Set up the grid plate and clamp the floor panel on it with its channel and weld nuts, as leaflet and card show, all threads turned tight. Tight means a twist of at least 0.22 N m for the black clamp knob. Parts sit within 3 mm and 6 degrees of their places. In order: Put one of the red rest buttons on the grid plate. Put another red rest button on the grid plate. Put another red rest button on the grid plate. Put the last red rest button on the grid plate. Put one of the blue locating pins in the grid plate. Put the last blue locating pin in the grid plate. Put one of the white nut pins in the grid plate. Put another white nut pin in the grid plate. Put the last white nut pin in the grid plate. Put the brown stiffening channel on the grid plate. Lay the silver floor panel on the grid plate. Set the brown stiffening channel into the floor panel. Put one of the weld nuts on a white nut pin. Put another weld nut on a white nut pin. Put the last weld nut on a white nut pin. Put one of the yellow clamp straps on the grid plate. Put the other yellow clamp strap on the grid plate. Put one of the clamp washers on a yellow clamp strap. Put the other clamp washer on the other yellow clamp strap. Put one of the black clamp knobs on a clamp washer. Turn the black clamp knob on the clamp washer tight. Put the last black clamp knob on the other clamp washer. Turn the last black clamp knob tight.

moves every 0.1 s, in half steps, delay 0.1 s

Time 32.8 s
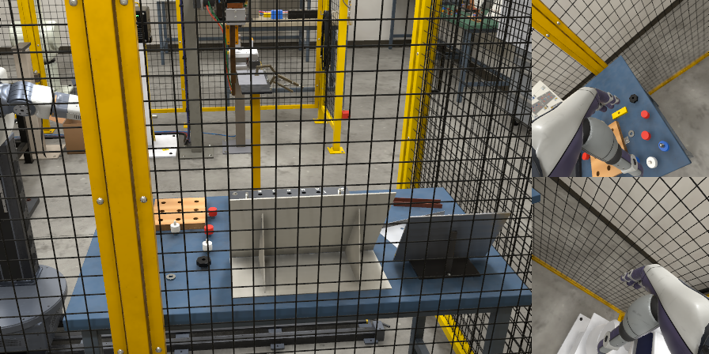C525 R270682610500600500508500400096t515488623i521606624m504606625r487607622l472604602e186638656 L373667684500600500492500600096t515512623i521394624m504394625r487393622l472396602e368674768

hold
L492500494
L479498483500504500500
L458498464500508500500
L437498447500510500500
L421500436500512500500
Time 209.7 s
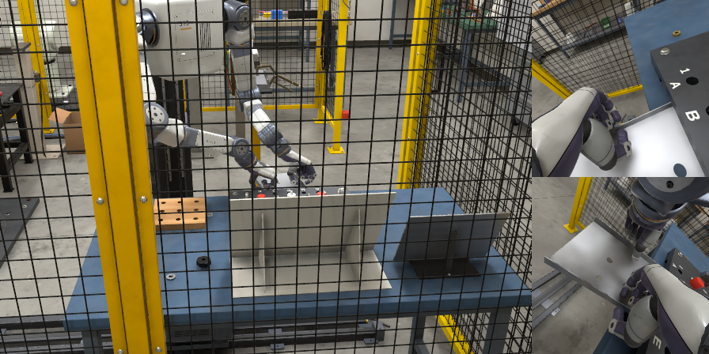C525 R498729716498600505595500531006t518532606i518562608m506543573r490541562l478540557e411647667 L534728728508596474405499469006t518468607i518438608m506457573r490459563l478460556e484673813

R482500549476500491500t499500500r500500502l501500501 L477502563500502498500r500500502l501500502
R481500557472500491500 L476502573r500501501e488480575
R481500559471502489500 L477502569r500501501e492478571
R483500557471502489500r500499501l500499501 L481502559l500501501
R483502551474502491500 L488506539
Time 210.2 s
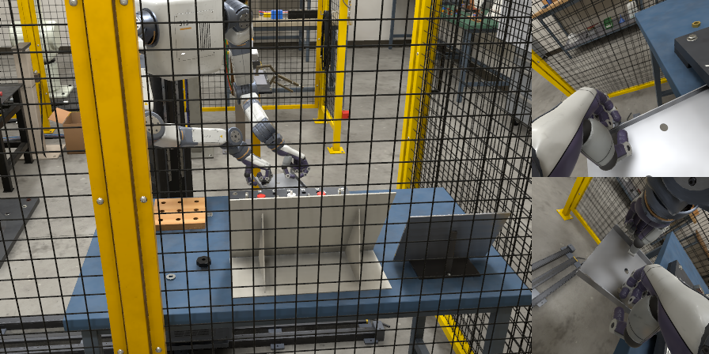C525 R494729727505599484595500531006t517532606i518562608m506544574r490541565l479540559e406657678 L528729744509596474405500470006t518468607i518438608m506457574r490459566l479460559e480669829

R484502543478500493500 L493508520
R492504530484500495500 L498506506
R495506516 Lm500500501
R498506508496500498500
hold
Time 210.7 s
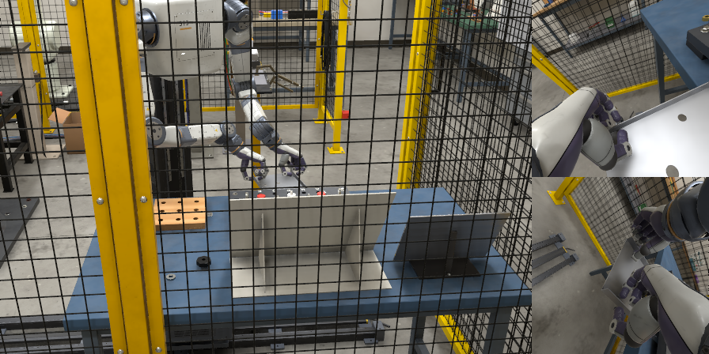C525 R491729737510594468595500530006t517532606i518562608m506544574r490540566l478539560e405664688 L527730749509596474405500470006t518468607i518438608m507457573r490460566l478461560e479667834

Ri499500500 Lm499499502
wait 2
Lm500499503
R500502498
R500502496e506496494 Lm500500503
Li500501500
hold
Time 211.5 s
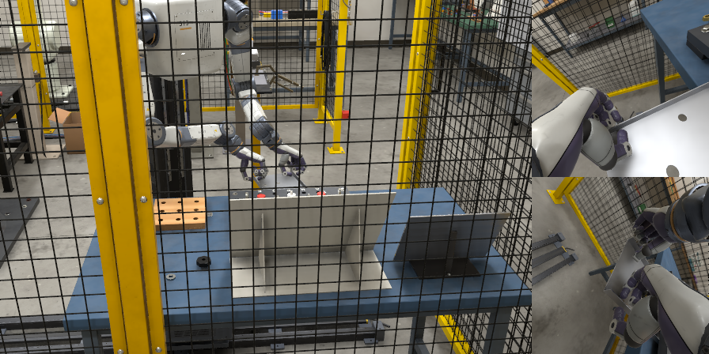C525 R491729737511594467595499530006t517532606i518562607m506544574r490540566l478539560e405664688 L527730749509596474405500470006t518468607i518438608m506456574r490460566l478461560e479667834

hold
R500502500t500505500i500495501 Lt500495500i501505500m500500501
hold
Li500505500m500499500
Ri500495500 Li500505500m500499500
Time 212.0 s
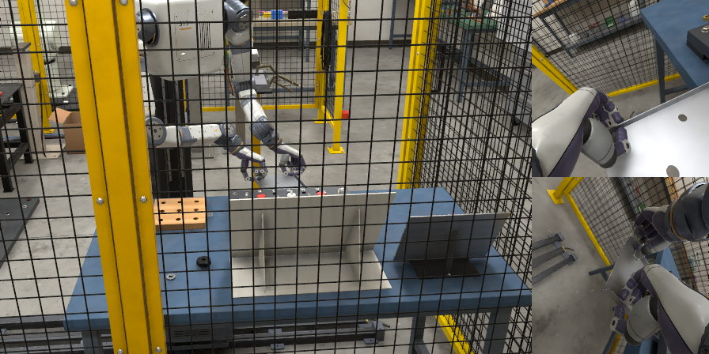C525 R491729736511594467595499530000t517536606i518558608m506544574r490540566l478539560e406663688 L527730749509596474405500470000t518464607i519443608m506457574r490460566l478461560e479667834

Ri500495500 Li500505500
Rt500501500 Lt500499500i501506500m500500501
Rt500499499i500499499 Lt500500499i501503498
Rt501507496i501493496m500500498r500500498l501501498 Lt501492495i502509494m500501499r500500498l501499498
Rt502514491i503486491m500500497r500500497 Lt502485490i504515488m500500497r500500497l501500497
Rt503519487i504482487m500500497r500500497l501500497 Lt502481487i504518485
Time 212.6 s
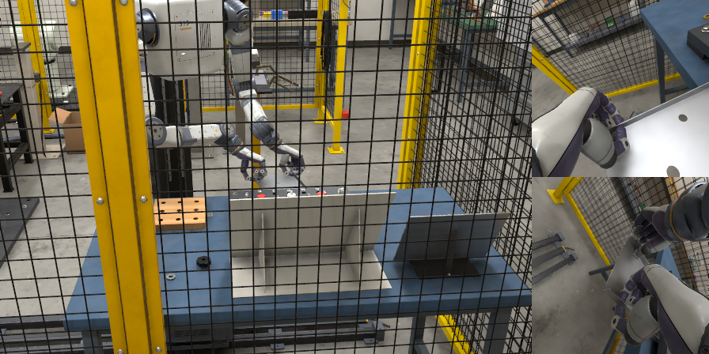C525 R491729736511594467595499530000t517538605i519553607m507544574r490540565l479539560e406663688 L527730749509596474405500470000t518462606i519448608m506456573r490460566l479461560e479667834

Rt503518488m500500497r500500497l501500497 Li504518486m500500497r500500497l501500497
Rt503519488i504482487m500500497r500500497 Lt503481487i505519485m500500497r500500497
Rt503519487m500500497r500500497l501500498 Lm500500497l501499497
Rm500500497r500500497l500500498 Lm500500497r500500497
Ri504481486m500500497l500500498 Lm500500497l500500498
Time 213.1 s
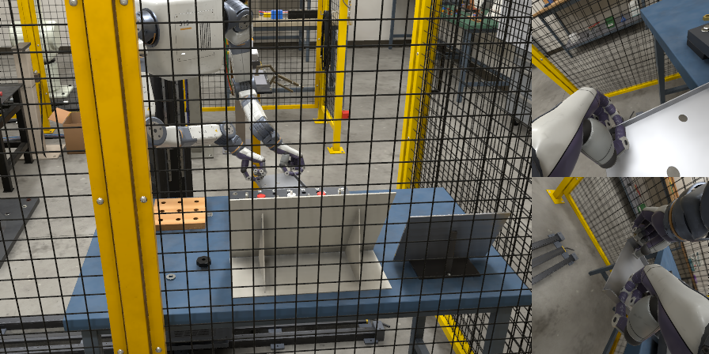C525 R491729736511594467595499530000t518539605i519552607m507544568r490540560l479539555e405663688 L527730749509596474405500470000t518461605i519448607m506456568r490460561l479460555e479667834

R500502498 L498502498m500500497r500499497l500500498
R501500490m500500497r500501498l500501498 L501500490
R505500478 L505498478m500499497r500499498l500499498
R510500463 L510498461
R514500453t503520486i504482485m500501498r500501499l500501499 L514498453
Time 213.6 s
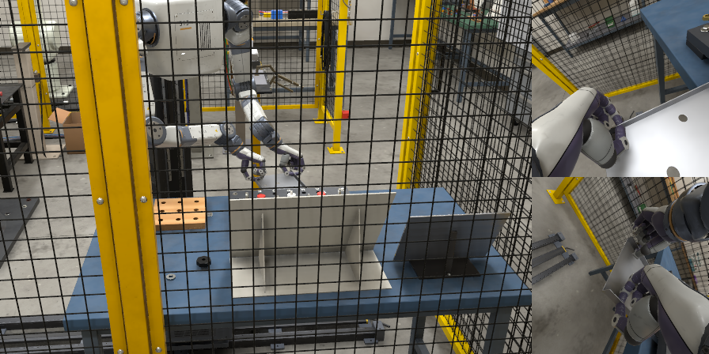C525 R491729735511594467595499530000t518539606i519551607m507544564r490540558l479540552e405663687 L527730748508596474405500470000t518461605i519448608m506456564r490459558l479460552e479668832

R517500449 L515498449r500499499l500499499
R517500449 L516498451
R516500451r499501499l500501499 L516498451e518512457
R516500451 L516498451r499499499
R518500451 L516498451
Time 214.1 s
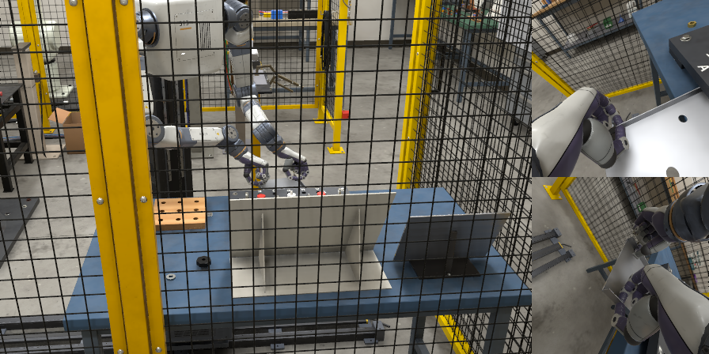C525 R495729724511594468595499530000t518539606i519551607m507545563r490542556l478542551e405659680 L530730737509596474405500470000t518461605i519448608m506455563r490458556l478459551e482671820

R517500447 L515498449
R517500447e509478474 L515498449
R517500447e509478474 L515498449
R516500453e507482480 L514498455e518502463
R512500461e503488486 L510498463e523500473
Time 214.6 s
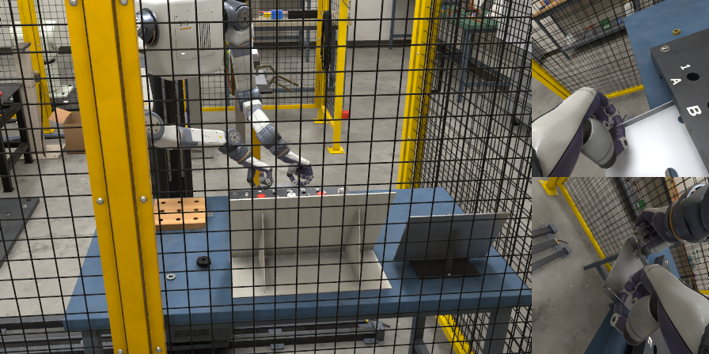C525 R498729715511594467595499530000t519539606i519551607m507545563r490542556l478542551e406656676 L533730727509596474405500470000t517461605i519448608m506455563r490458556l478459551e484673812

R509500476e502492492 L507498478
Re502498496 L503498488
hold
hold
R500500508 L499498510
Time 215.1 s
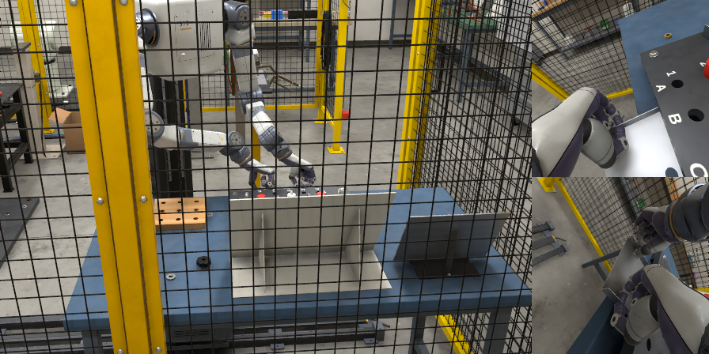C525 R499729710511594467595499530000t519539606i519551607m507545563r490542556l478542551e407654674 L535730722509596474405500470000t517461605i519448608m506455563r490458556l478459551e487673808

R497498520 L497498520
R491498526500502500500 L491498524500502500500
R487498527500504500500 L487498521500506500500t503482488i505518486r500499500
R479500523500508500500 L483498511500510500500t502486491i503515489
R475500519502512500500 L480498499500512500500t502484489i504517487
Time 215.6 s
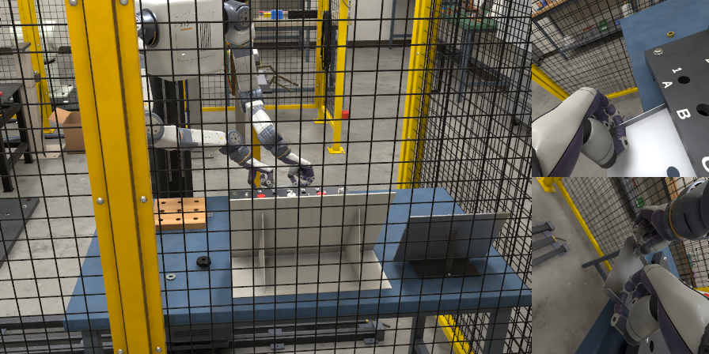C525 R497729713510594467596499528000t519539606i519551608m507545563r490542556l478542551e405657677 L533730726508596473404500472000t518461606i519448608m506455563r490457556l478459551e486673813

R471500515502514502500 L476498491500512500500t503482487i505518485
R469500514500514502500 L473498485500514500500t503481487i505519484
R468500508500514500500t502519487i505481484r500501500 L475498479500514502500
R476500499500510500500 L481498473498512502500
R487500483500506500500 L488498463498508500500
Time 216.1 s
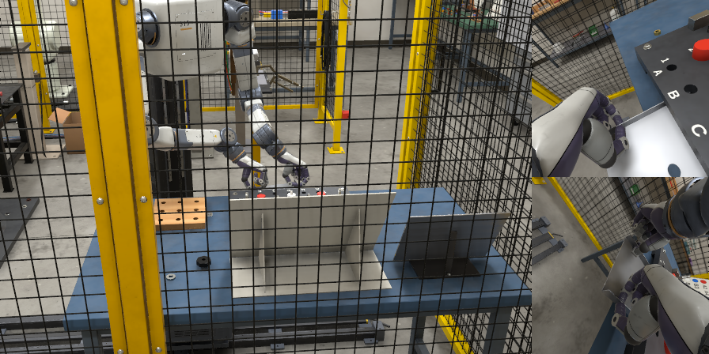C525 R491729715506594466599499517000t517540606i519552608m507545563r490542556l478542551e400660679 L528730724505596473401500483000t518461606i519448608m506455563r490457556l478459551e486672814

R496500468 L498498452e510502461
R500500460 L501498450e512502457
R504500462 L504498456e520500463
R503500474 L503498472e517500477
R503500486 L501500486
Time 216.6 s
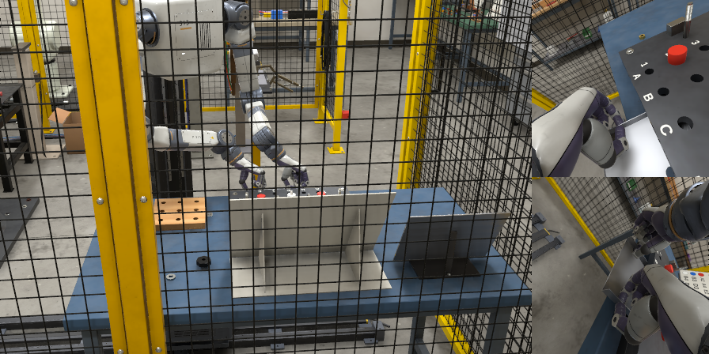C525 R490729708506594466599499515000t518539606i519551608m507545563r490543556l478542551e398657676 L528730715504596473401500485000t517461606i519448608m506455563r490457556l478459551e489673807

hold
Rt502515490i504484487r500501499 Lt504482488i505518485
Rt501510494i503489492m500501499 Lt503488493i503513491
Rt500504498i501496497m500500499r500500499 Lt501496498i501505497
Rt500499500i500501500m500499500r500499500 Lt500501500i500499500
Rt500497500i500503500m500499501 Lt500503500i500497500
Rt500495500i499505500m500500501 Lt500506501i499495500
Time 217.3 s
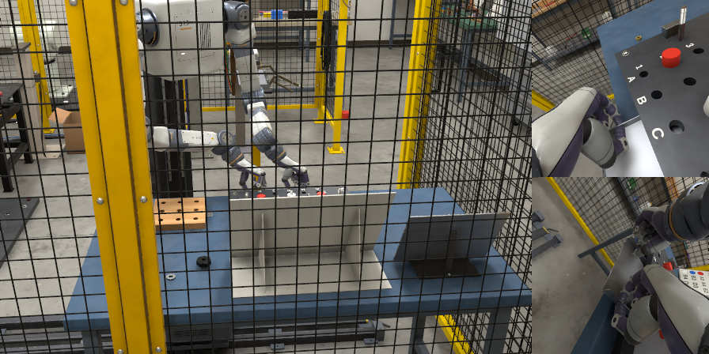C525 R491729707506594466599499515000t518538606i519552608m507544562r490543555l478542551e398657676 L528730714504596472401500485000t517462606i519448608m506455563r490457556l478459551e489673806

R500500500t500491501i499511500m500499505r500499504l500498504 L500500498t501509502i499489500m500501505r500502503l500500503
Rt500494501i499508500m500499508r500499503l500499503 Lt501504501i499492500m500501506r500503504l500501503
Rt500498500m500499509r500498507l501498506 Lt500501500m500500506r500502506l501502506
Rr500500504 L500500502t500499499m500500506l500501503
R500496502498500500500m499500504r500499503l500500503 L500496506i500501500m500500505r500500502
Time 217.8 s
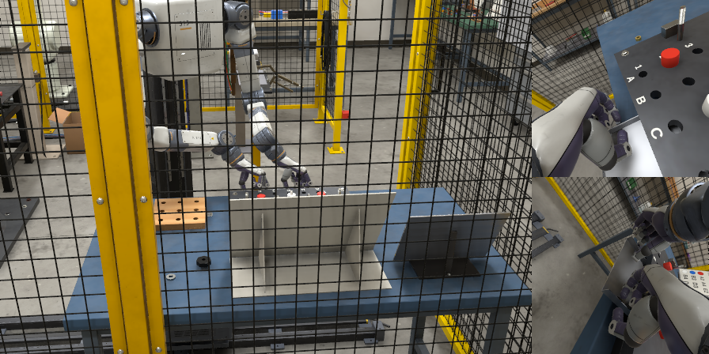C525 R491729707506594466599499515007t518531607i518562608m507543570r490541559l478540554e398657676 L528729714504596472401500485006t518468607i518438608m506456568r490460560l478460554e489673806

R500494502496500500500t500501500r500500502l500500502 L499494512m500501505r500500502l500500502
R498494508490500499500r500500502l500500502 L495496522500498500500m500500502r500500502
R497498510484500497500r500500502 L494502530m500500501
R497500516478500497500m500501501r500500502 L495506526r500500502l501500502
R497502516474500497500r500500502 L499508518r500500502
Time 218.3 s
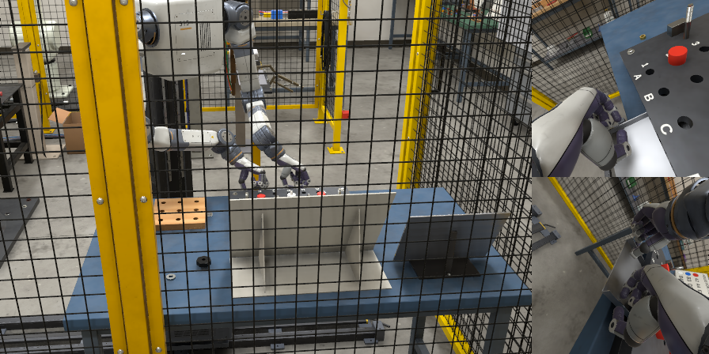C525 R490728708507591458599499515005t518532607i518562608m506543574r490540564l478540559e399659679 L527729719504596472401500485005t517468606i518439608m506456574r490459564l478460558e488672811

R499502518472500495500l501499501e515516527 L500506508
R497502516472500495500 Lm500500501
R499500514474498495500 Ll500501500
R499502512478498497500
R498506508484500499500 Lm499500502
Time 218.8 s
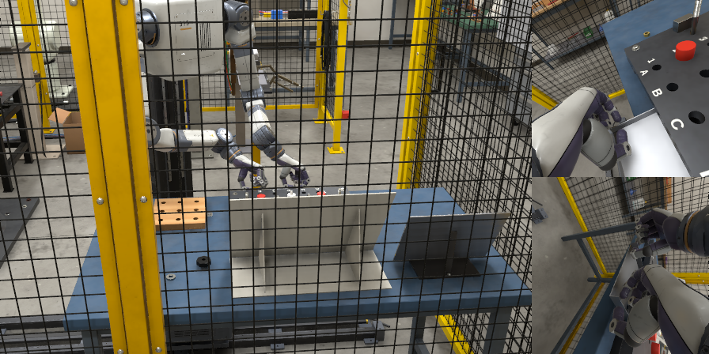C525 R490728711510579440599499516006t518532607i518562608m506544574r490540566l479539560e401663684 L527730721505596472401500485005t517468606i518439608m507456573r490459566l479461559e488672812

R498508504492500498500
hold
hold
Ri500499500
hold
R500502500t500504500i500495500 Lt500495500i500505500m500500501
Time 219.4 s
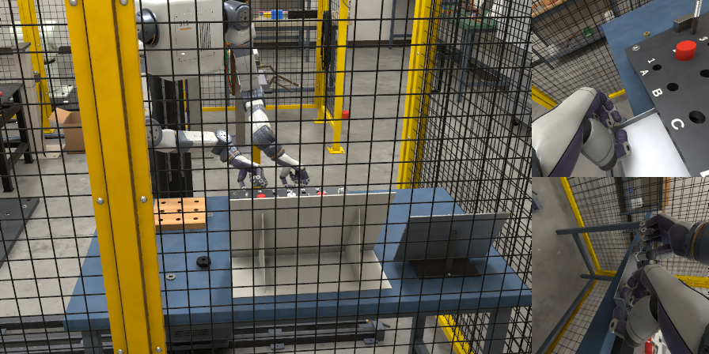C525 R490729712511575434599499516006t518532607i518562608m506544574r490540566l479539560e402664687 L527730721505596472401500485005t517468606i518439608m506457574r490460566l478461559e488672812

hold
Rt500504500i501495500 Li501506500
Ri501495500 Li501506499
Ri501495500 Li501506499
Rt500501500i500495501 Lt500499500
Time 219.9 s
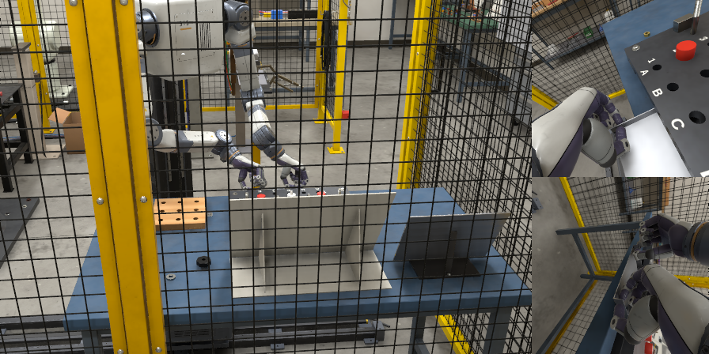C525 R490728712511575434599499516000t518537607i519556608m506544574r490540566l479539560e402664687 L527730721505596472401500485000t517463606i519446608m506457574r490460566l478461559e488672812

Rt500496500i500495500 Lt500498500
Rt500502498i500497498 Lt500496500i499500500
Rt501512493i502490493m500500497r500500497l500501498 Lt500497498i500504498m501500500
Rt503520488i504484488l501500497 Lt501489493i502511492m500500498r500500498l500499498
Rm500500497r500500497 Lt503483487i504518486m500500497r500500497l501500497
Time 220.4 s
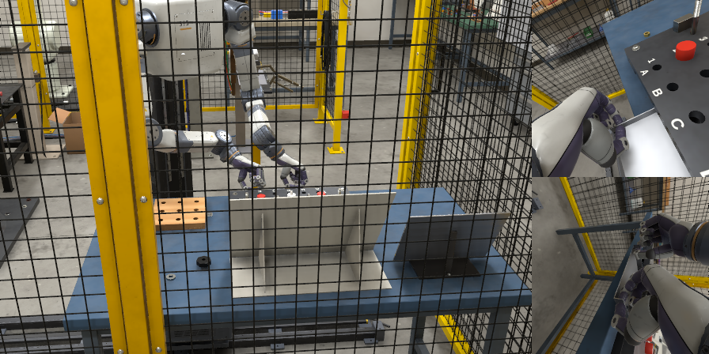C525 R490729712511575434599499516000t518539605i520552606m506544572r490540564l479539558e402664687 L527730721505596472401500485000t517461606i519448608m506456573r490460565l478461559e488672812

Rt502517488i503484488m500500497r500500497l501500497 Lt503481486i504519485m500500497l501499497
Rt503518487i504483487m500500497r500500497 Lt503480486i504520485m500500497r500500497l501499497
Rt503520487i504482487m500500497l500500497 Lm500500497r500500497
Rm500500497r500500497l500500498 Lm500500497l500500498
Lm500500497r500500497l500500498
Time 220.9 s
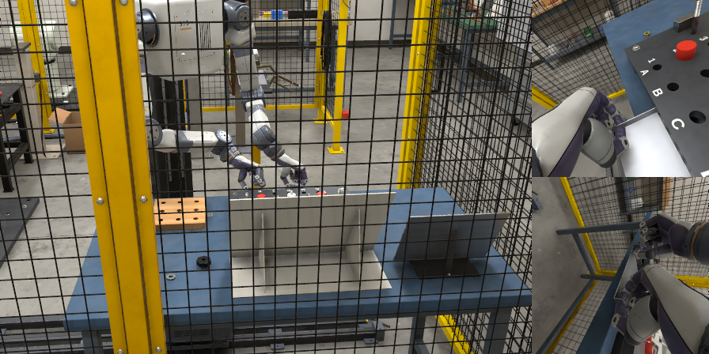C525 R490729712511575434599499516000t518539605i519552607m506544568r490540561l479539555e402664687 L527730721505596472401500485000t518460606i519448608m506456569r490460561l479460555e488672812

Ri504482486m500500497r500501497l500501498
R500502496 L500502496m500500497r500499497l500499498
R501502488m500500497l500501498 L499500488
R503500478498502500500m500501498r499501498l500501499 L501498476m500500497r500499498l500499498
R504500464 L504498462
R506500458500502500500 L506498456500502500500
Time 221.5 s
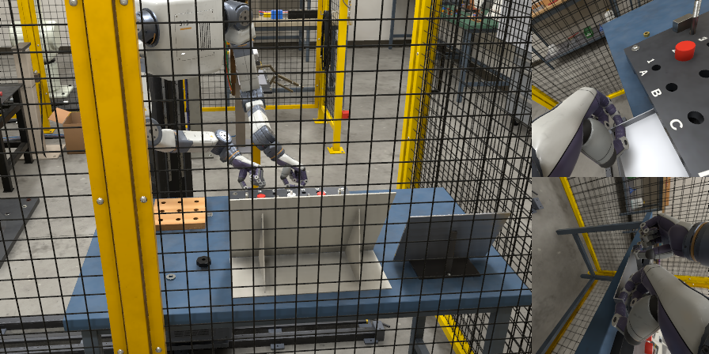C525 R490728711511574434599500516000t518539606i519552607m506544564r490541557l479540552e402664687 L527730720505596472401500484000t517460606i519448608m506456564r490459557l478459552e488673811

R506500458m500500499r500502499l500501499 L506498458m500499499r500499499e516498465
R506500464 L504498464e522496469
R505500476 L503498476e517498481
hold
hold
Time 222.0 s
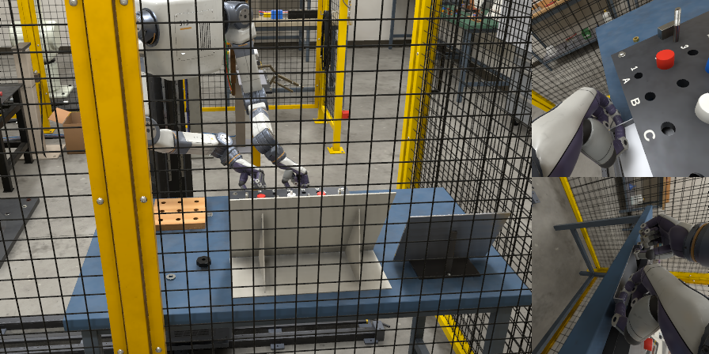C525 R491728704510574434599500515000t518539606i519552607m506545563r490543556l478542551e401662683 L528730712504596473401500485000t517460606i519448608m506455563r490458556l478459551e491673803

hold
R500500506t503517488i504483487 L498498506
R499500516t503518487 L499498516
R498500532t503518488 L496498530
R496500542t503519487 L494498542
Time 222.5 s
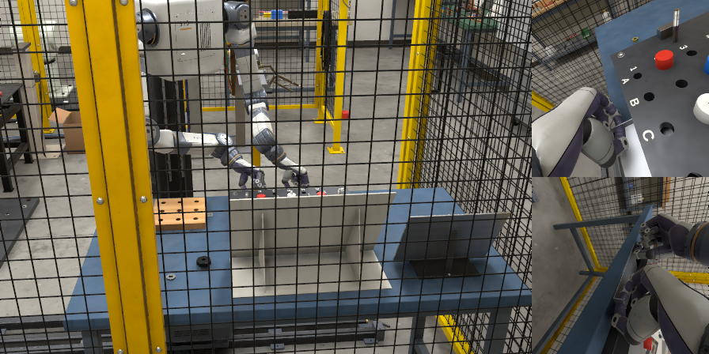C525 R490728705510574434599500515000t518539606i519552607m506545563r490543556l478542551e401663684 L528730712504596472401500485000t517461606i519449608m506455563r490458556l478459551e491673806

R494500542t503520486i504482485e509508520 L494498542
R496500534 L496500534
R499500522
hold
hold
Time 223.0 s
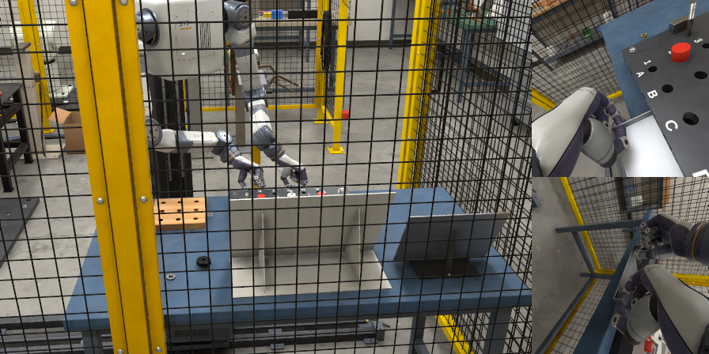C525 R490728712510574434599500515000t518539606i520551607m506545562r490543556l478542551e402664687 L527730719504596472401500485000t518460606i519448609m506455563r490458556l478459551e490672811

hold
Rt502511494i502490494 Lt501489493i502511492
Rt500501500i500499500 Lt500499500i500501500
Rt500498500i500502500 Lt500502500i500498500
Rt500496500i500504500 Lt500504500i499496500
Rt500492500i499510500m500500502r500499502l500499501 L500500502t500509501i499489500m500501503r500501502l500501501
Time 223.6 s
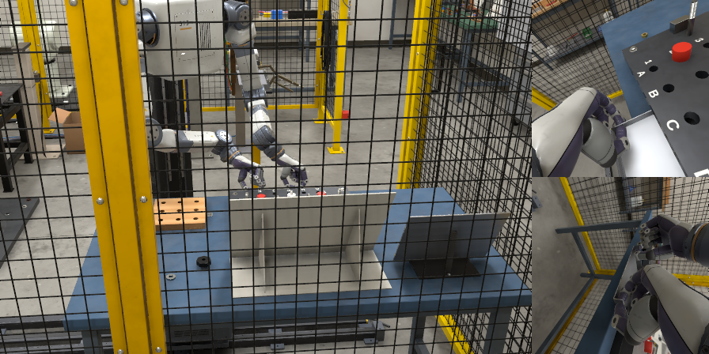C525 R490728712510574434599499515000t517537606i519553607m506545562r490543556l478542551e402664687 L527730719504596473401500485000t518462607i519446609m506455563r490458556l478459551e490672811

R500500500t500492500i499509500m500499506r500496504l501498505 Li498489499m500501506r500503503l501503503
Rt500497500r500499505l500499504 Lt499504499i499494499m500500507r500501506l501502505
Rm500500506r500499503l501498504 Lt499500499m500500506r500501504
R500498496m500500506r500501505l500499504 L500498496m500500506r500500503
R501494490m500500505l501499504 L501494490i500501500m500501504r500500502l500499503
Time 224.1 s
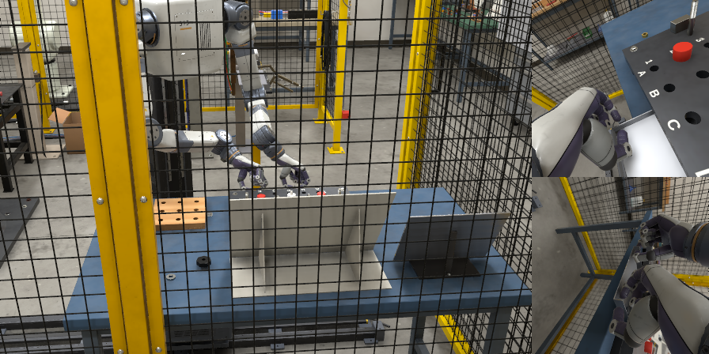C525 R490728712510574434599500515006t517532606i518562607m506544569r490541561l478539555e402664687 L527729720504596472401500485006t518468606i518437608m506456570r490460562l479461556e490672812

R503494476 L503494478m500500502r500500502
R504498460500502500500m500500502r500500502 L506498462500502500500m500500501r500500502l500500503
R506504458l500500501 L506504456r500500502
R504508468 L504508466r500500502
R501508484r500499501 L501508484
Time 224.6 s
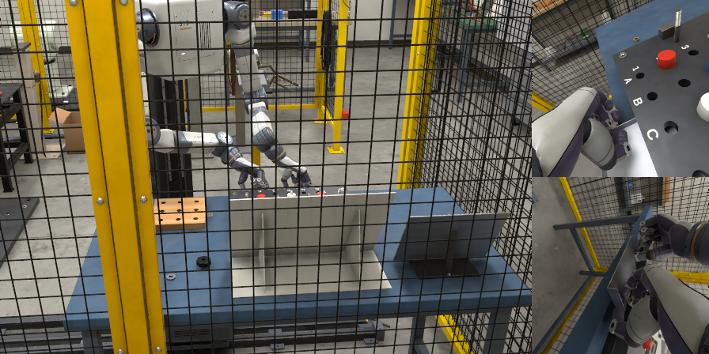C525 R491728704510574434599500514006t517532606i518562607m506543574r490541565l479539559e401662684 L528730711504596473401500486005t518468606i518438608m506457574r490460565l479461559e491673804

R500504496
R500502500i499500501 L498502500m500500501
hold
hold
Rt500505500i500496501 Lt500495500i501505500
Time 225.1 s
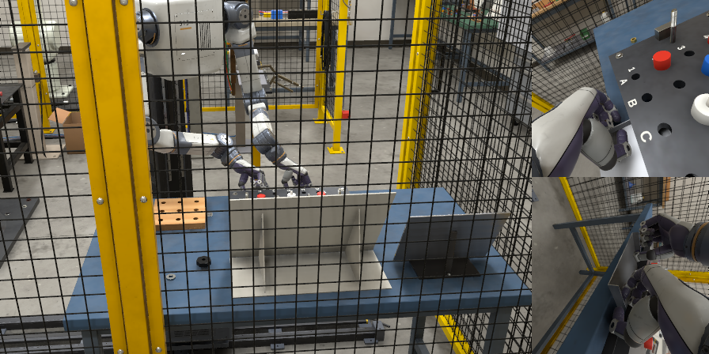C525 R491729703510574434599499514006t517532606i518562607m506543574r490540566l479539559e401662683 L528730711504596472401500486006t517468606i518438608m506457573r490460566l479461559e490673803

hold
Ri500495500 Li501505500
Ri501495500 Li500505500
Ri501495500 Li500505500
Rt500496500i501495500 Lt500504500i500505500
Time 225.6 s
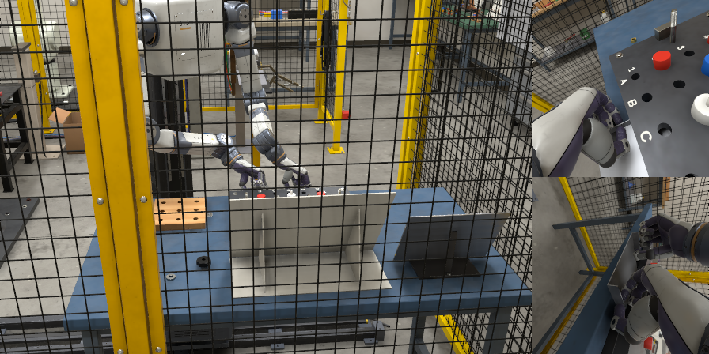C525 R491728703510574434599499514000t517537606i519556608m506543574r490540566l479539559e401662683 L528730711504596472401500486000t517463606i519445608m506456573r490460566l479461559e490673803

Ri500495500 Lt500500499i500503499
Rt500503498i500497498 Lt501492495i502508494m500500498r500499498l500500498
Rt502513494i502491494m500500497r500500498l500501498 Lt502483490i503514489m500500497r500500497
Rt503521488i504485488r500500497l501500497 Lt503480488i504518486m500500497l501500497
Rm500500497l501501497 Lm500500497r500500497
